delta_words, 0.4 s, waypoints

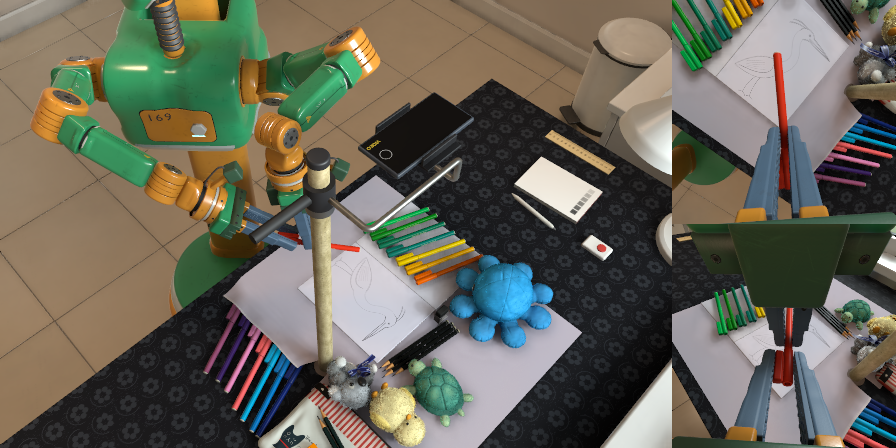R -83 921 654, 82 57 -6, -4 -5 -100, 19. L -50 918 650, 16 98 -14, -2 -14 -99, 8. Camera 1810, 0 80 60, 100 0 0

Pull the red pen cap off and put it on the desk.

R left 32 up 1 near 2 tipaway 0 close 19 L right 28 down 6 near 2 cw 1 close 8
